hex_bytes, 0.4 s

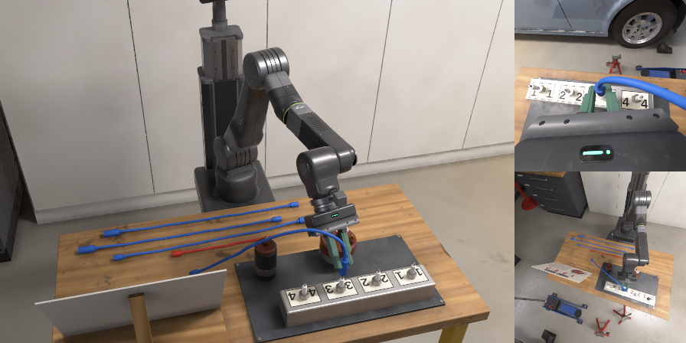R 196 891 867, 27 76 -59, -91 1 -41, 18. Base. Camera 1043, 0 59 80, 100 0 0

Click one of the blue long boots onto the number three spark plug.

800800800800800800FFF800800800
